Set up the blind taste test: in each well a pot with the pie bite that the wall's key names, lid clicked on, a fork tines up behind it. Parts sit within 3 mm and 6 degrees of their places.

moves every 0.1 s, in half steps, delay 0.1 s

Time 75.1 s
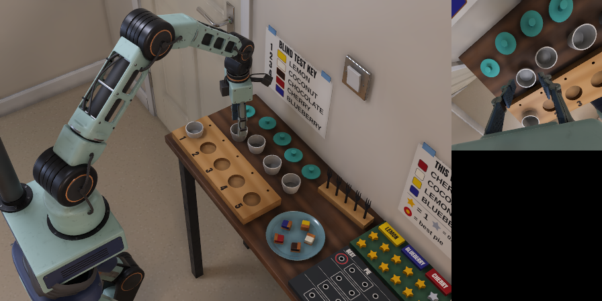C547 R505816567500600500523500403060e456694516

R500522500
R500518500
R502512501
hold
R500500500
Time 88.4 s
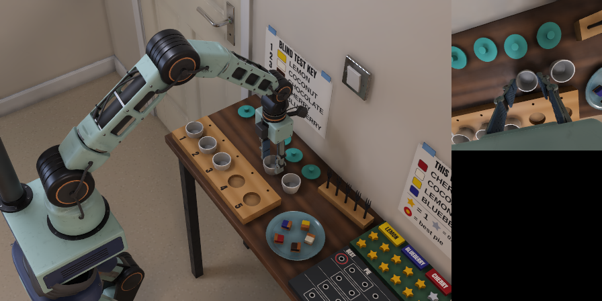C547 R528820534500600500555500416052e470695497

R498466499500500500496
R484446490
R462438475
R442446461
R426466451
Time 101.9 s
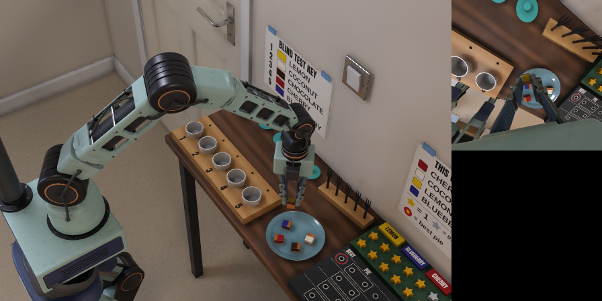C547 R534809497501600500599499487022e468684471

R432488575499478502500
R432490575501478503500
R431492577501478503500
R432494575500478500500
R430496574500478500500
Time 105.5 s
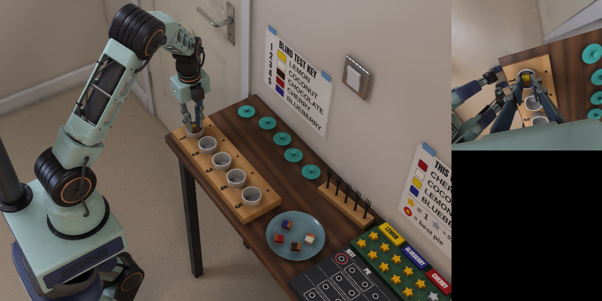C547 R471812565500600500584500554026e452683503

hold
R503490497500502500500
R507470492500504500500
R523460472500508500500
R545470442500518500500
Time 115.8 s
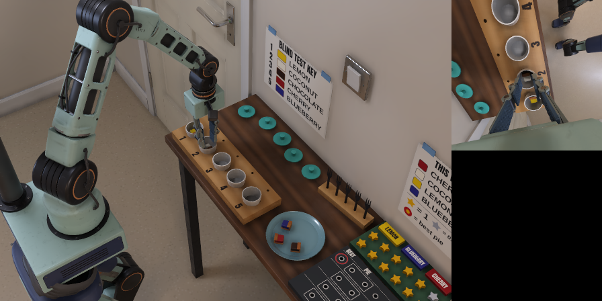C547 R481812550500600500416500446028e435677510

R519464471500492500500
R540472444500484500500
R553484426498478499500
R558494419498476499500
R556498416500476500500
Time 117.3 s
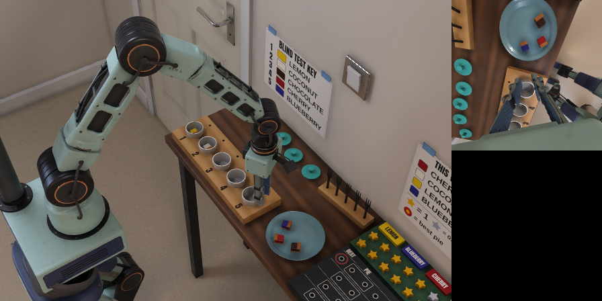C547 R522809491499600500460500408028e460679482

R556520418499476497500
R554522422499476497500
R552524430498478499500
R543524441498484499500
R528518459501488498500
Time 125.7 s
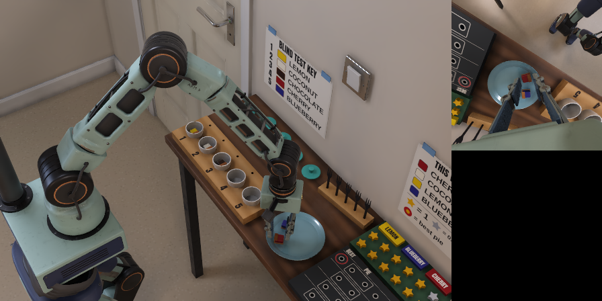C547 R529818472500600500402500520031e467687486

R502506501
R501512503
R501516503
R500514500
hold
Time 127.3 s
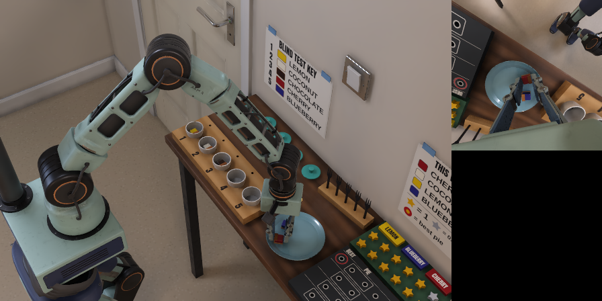C547 R529821472500600500402500519025e468687486

R491456514500480500500
R487466523500470500500
R486476527500464500500
R485482524499462502500
R485486524497462501500
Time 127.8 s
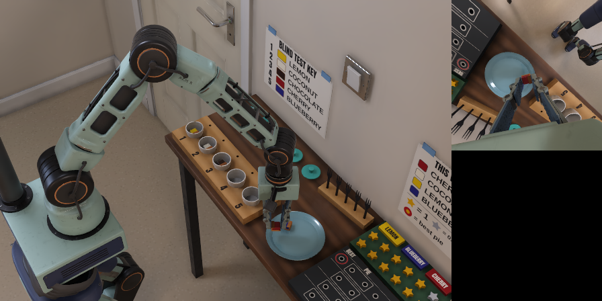C547 R526811477500600501400500494025e461681486

R484488526500462500500
R484488526500464500500
R485490524500464500500
R486492527500464500500
R487494525500462500500
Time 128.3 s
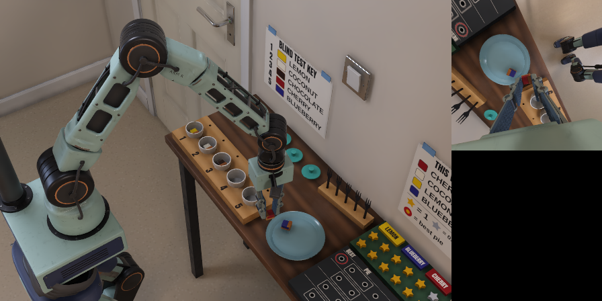C547 R521808485500600500410500457025e456678485

R487494525500462500500
R485494524500464500500
R482496525500464500500
R484496526499464502500
R487496525499464502500
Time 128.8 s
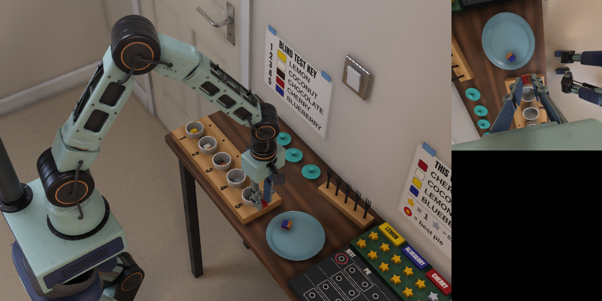C547 R518807491500600500428500431025e453676485

R487496525500462500500
R484496526500462500500
R482498525500462500500
R485498524500464500500
R487498525500464500500
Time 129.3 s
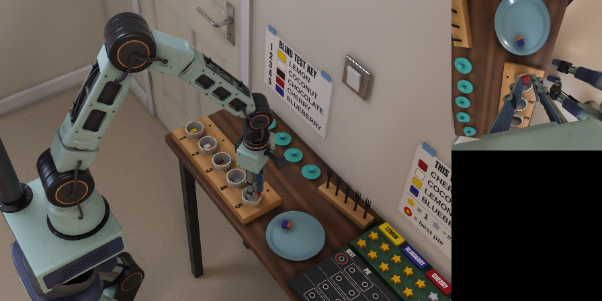C547 R513806498500600500457500410025e451674485

R486498527500464500500
R484500526500464500500
R485500524500462500500
R484500526502462501500
R485500524499464502500
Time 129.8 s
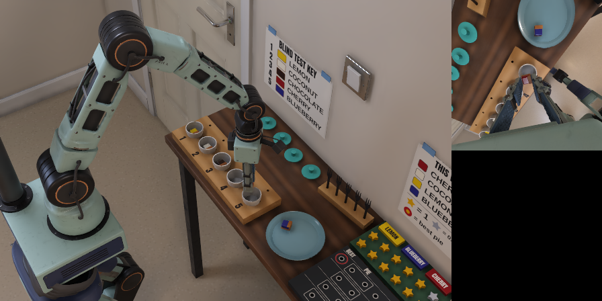C547 R510805505501600500490500400025e449674484

R485500524500464500500
R486500527500464500500
R485500524500462500500
R484502526500462500500
R485504524500464500500
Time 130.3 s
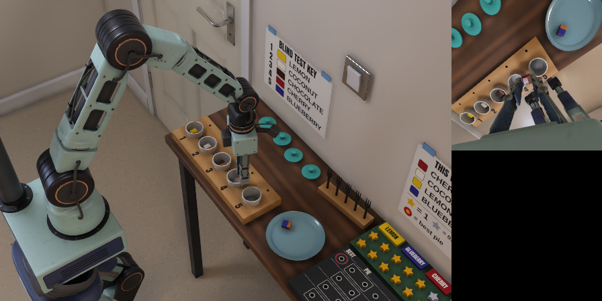C547 R505806512500600500526500403025e449673485

R485504524500466500500
R487504523500468500500
R489504517500474500500
R494502511500482500500
R496502505
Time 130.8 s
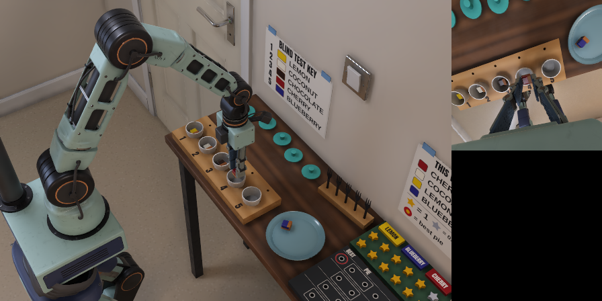C547 R502807517501600500552500415025e449673486

R499500502
hold
hold
hold
R500512500
R500522500
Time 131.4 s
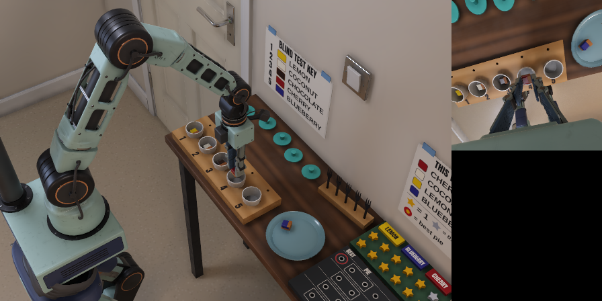C547 R502807518501600500554500416025e449674486

R500524500
R500518500
R500512500
R500508500
hold
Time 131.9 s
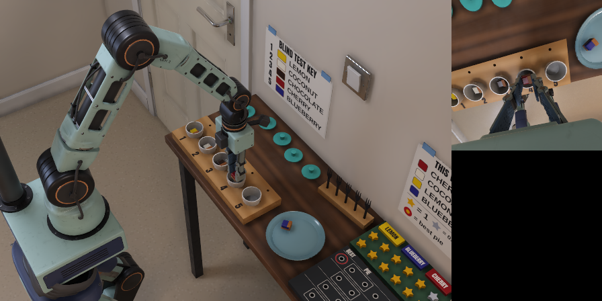C547 R502812518500600500554500416025e452676487

R500502500
hold
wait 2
R500500500500500500507
hold
hold
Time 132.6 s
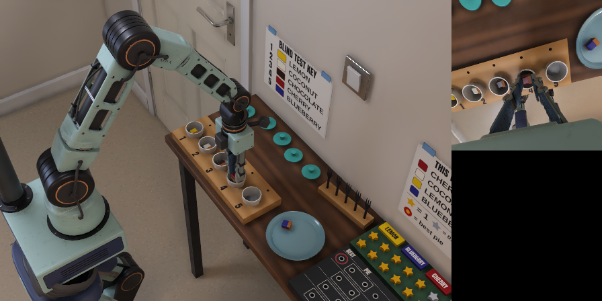C547 R502812518500600500554500416031e452676487

hold
R501490498
R503472497500498500500
R517462483500490500500
R538468461500480500500
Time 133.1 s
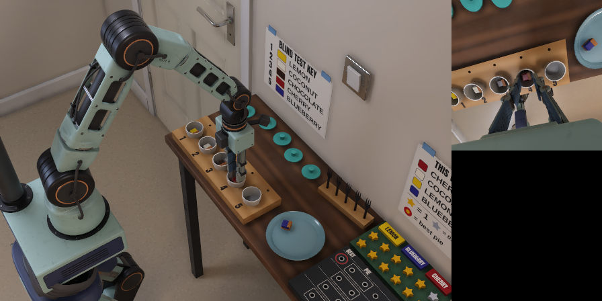C547 R502808517501600500555500417032e450674485

R553482443499472502500e523504460
R559496439499470502500
R561506437500468500500
R561512439500468500500
R559520439498468499500
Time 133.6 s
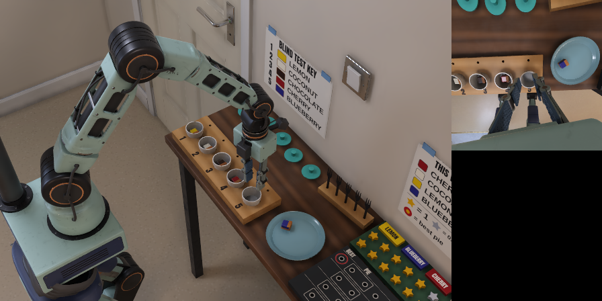C547 R517806502500600500576501434032e458677475

R560526437498468499500
R559532439499470497500
R552538447501474498500
R539536459500478500500
R527530474498486499500
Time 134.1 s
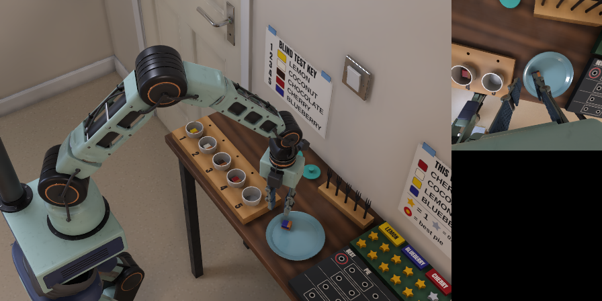C547 R532814486499600500590501457032e470686467

R514518486499494497500
hold
hold
hold
hold
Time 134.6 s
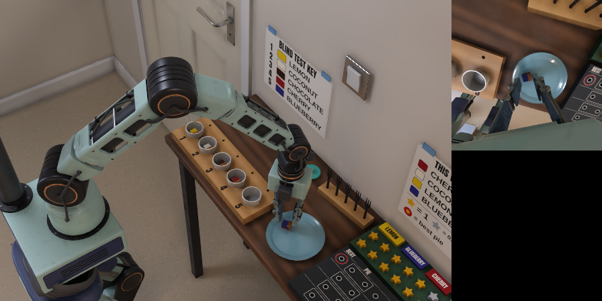C547 R535817483500600500592500462032e472688466

hold
R500510500
R500518500
R500518500
R500512500
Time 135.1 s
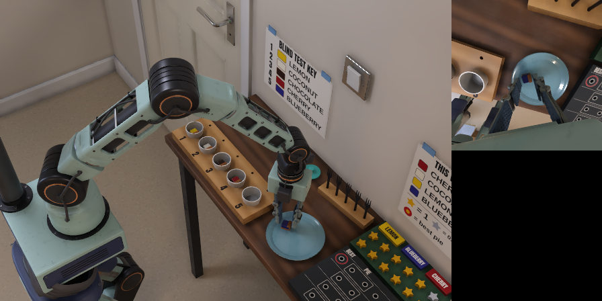C547 R535820483500600500592500462032e473689467

R500508500
hold
R500502500
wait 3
R500500500500500500493
hold
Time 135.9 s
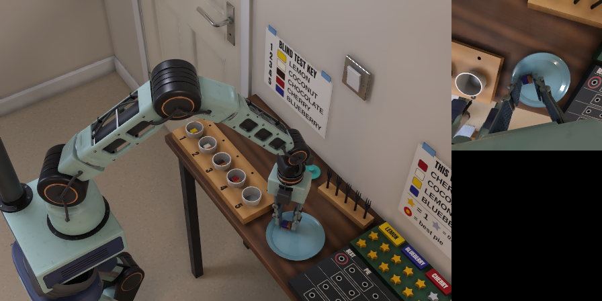C547 R535822483500600500592500462032e474690467

hold
hold
R499486502
R497464503500502500500
R485446512500510500500
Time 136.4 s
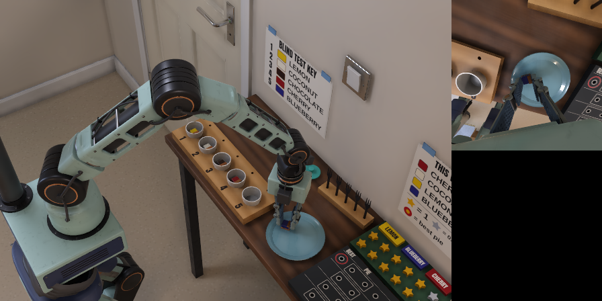C547 R535819484500600500592500461025e472688467

R468442524500524500500
R457450535500534500500
R452466538502536501500
R452482538501536503500
R452490538499536502500
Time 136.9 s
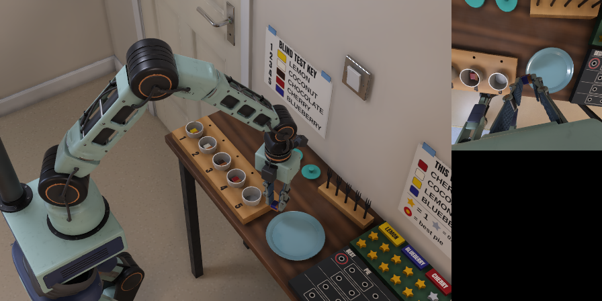C547 R525807491501600500579500439025e460678472

R453496540500536500500
R456500537500536500500
R461502530501530503500
R473504522501520503500
R485504512500512500500
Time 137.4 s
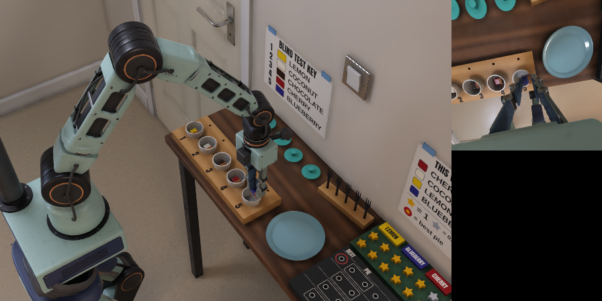C547 R513807501500600500556500417025e454675478

R496500505
hold
R500500500
hold
hold
hold
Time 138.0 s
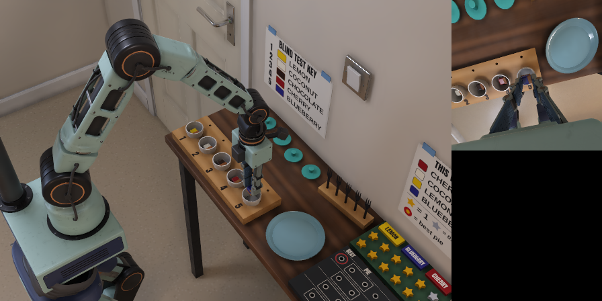C547 R512807502500600500554500416025e454675479

R500512500
R499522502
R499524502
R499520502
R498514499
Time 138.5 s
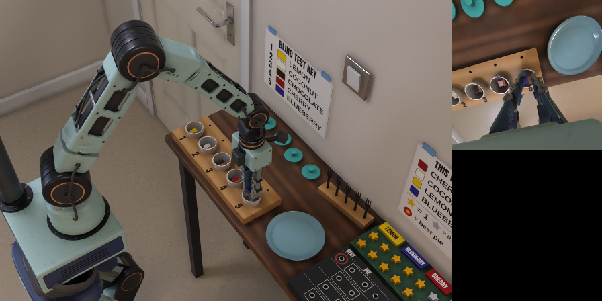C547 R512811502500600500554500416025e456677480

R500508500
hold
hold
hold
R500500500502500501504
hold
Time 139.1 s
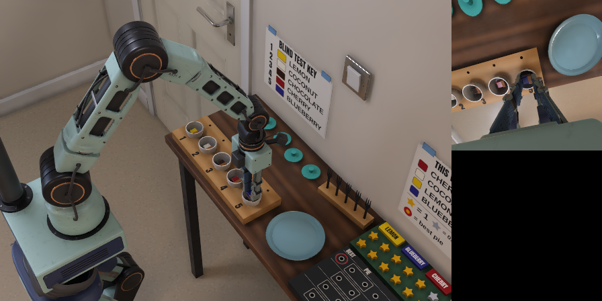C547 R512812502500600500554500416025e457677480

hold
hold
R499490504
R498472510
R500466534
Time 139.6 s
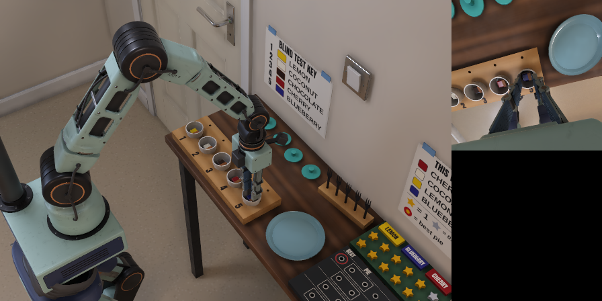C547 R512810503500600501554501416029e455676479

R498474568501500498500
R498486593
R497496601501500498500
R499502600
R499506602503500499500
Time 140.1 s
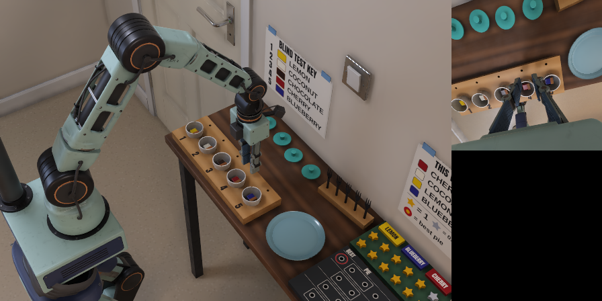C547 R512806526501600501554500416029e455678489

R499508602
R499510602503498497500
R499512602
R497512601
R497514599503500497500
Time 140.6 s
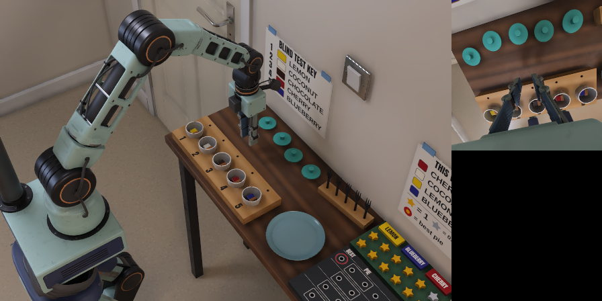C547 R511809554503600502555500416029e458687504

R498516597
R497518599
R499518600503500497500
R501520596
R500520587
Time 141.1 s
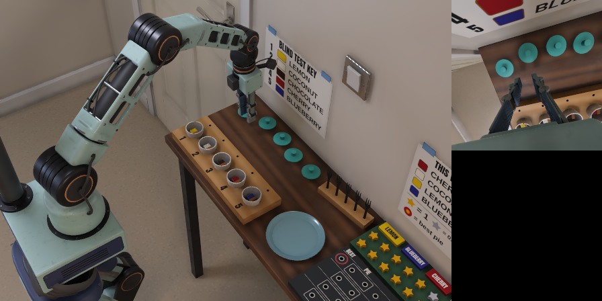C547 R511814581505600503555500416029e459701519

R498520574
R500514553503500497500
R500508530
R500502511
hold
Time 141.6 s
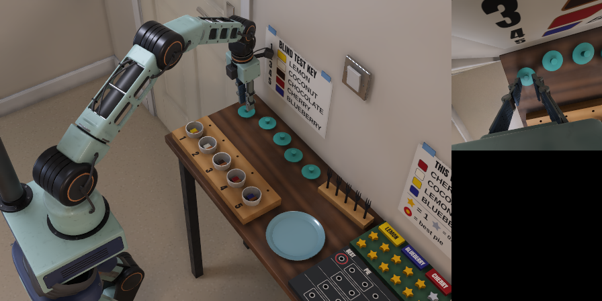C547 R511817593506600504554500416029e459710527

hold
hold
hold
R502510501
R502520501
R502526501
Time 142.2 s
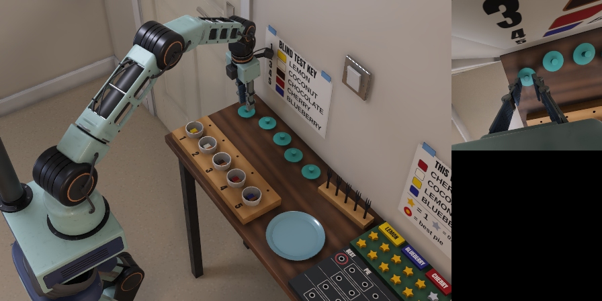C547 R511819593506600504554500416029e459711527

R502522501
R500518500
R500512500
hold
hold
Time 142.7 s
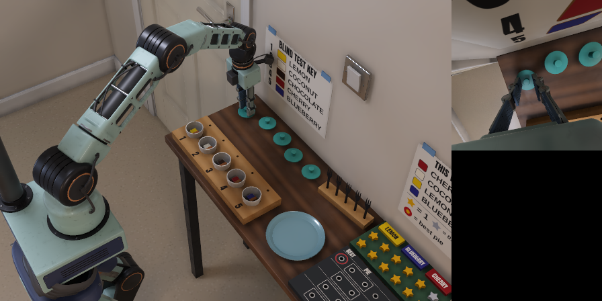C547 R511823593506600504554500416029e460713528

R500500500500498500483
hold
hold
hold
R500496500
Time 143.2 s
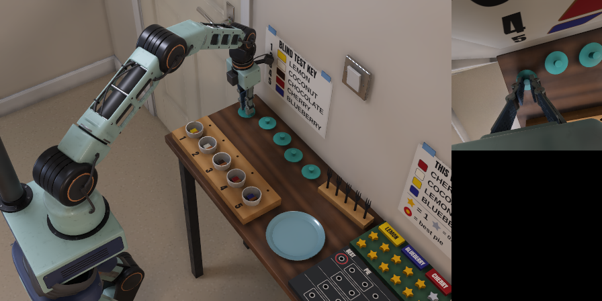C547 R511823593506600504555500417015e460713528

R496476499
R489452494500500500496
R468438477
R444436460
R425446449
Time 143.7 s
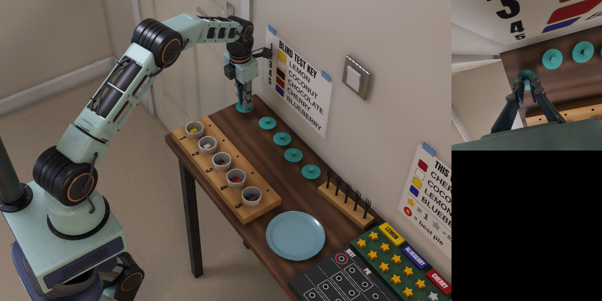C547 R506813590506600505555501417014e455699522

R417462442
R412478438
R410486437
R413494440
R420500445
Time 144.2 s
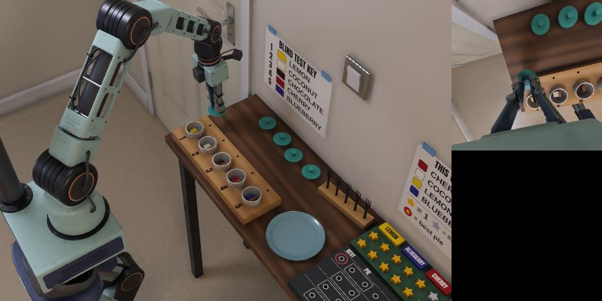C547 R483805574507600505555501417014e440680510

R441504459
R461506473
R481506487
hold
hold
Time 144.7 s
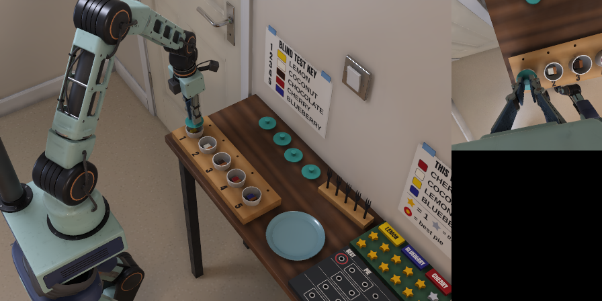C547 R471806566506600504555500416014e435676507

R500500500
hold
hold
R501514498
R499526497
R499524497
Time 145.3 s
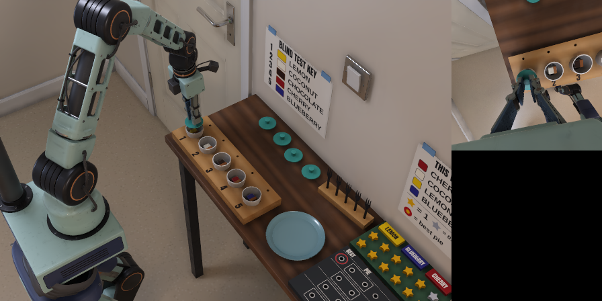C547 R471808565506600504555500416014e436677508

R500516500
R500516500
R499518502
R499522502
R500530500
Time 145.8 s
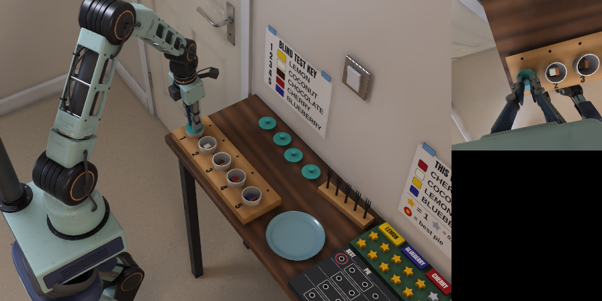C547 R471812565506600504555500416015e437678510

R500528500
R500526500
R500512500
R498500499
R498498499
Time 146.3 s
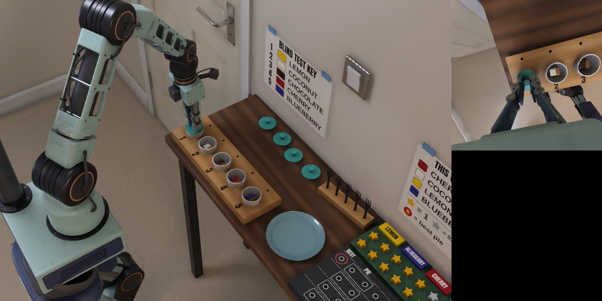C547 R471812566506600504555500416014e437678509

hold
hold
hold
R500500500500500500510
hold
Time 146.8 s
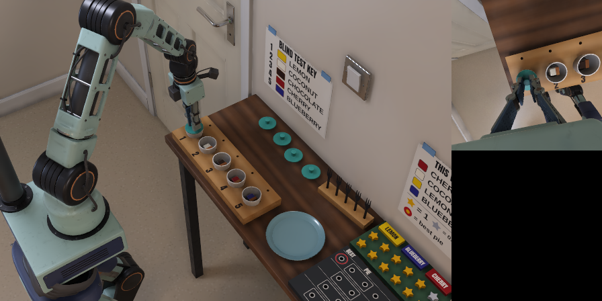C547 R471812565506600504555500416015e437678509

hold
hold
R502488501
R502464501
R519452505
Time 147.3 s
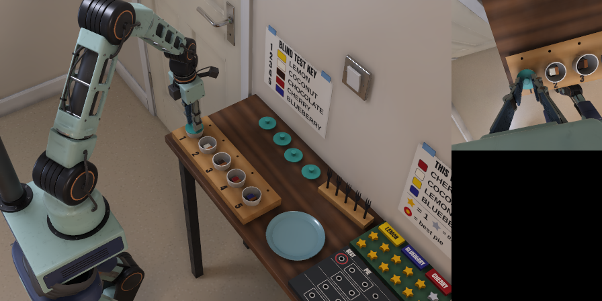C547 R471808566506600504555500416025e436677508

R553460513501500498500
R583478522501500496500e537516503
R599498526501500496500
R604512525504502495500
R603520527504502495500
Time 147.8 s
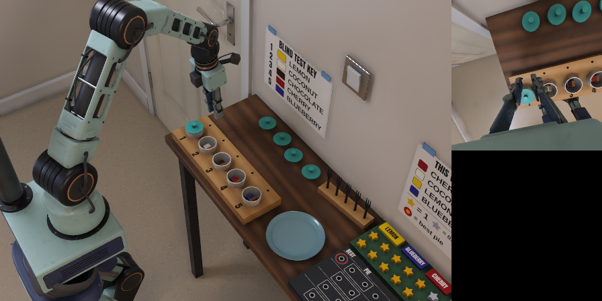C547 R493804571509599506555500416025e445682509

R601526527504500495500
R601532527505500493500
R597538525505500493500
R592540523503500492500
R576538520
